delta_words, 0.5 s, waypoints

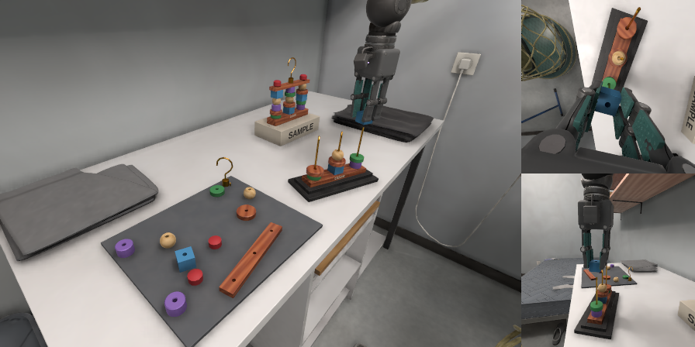R 268 226 683, 0 100 -2, -44 2 90, 29. Camera 1204, 1 52 86, 100 -1 0

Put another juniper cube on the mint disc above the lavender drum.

R right 5 down 8 away 7 tipaway 0 close 13
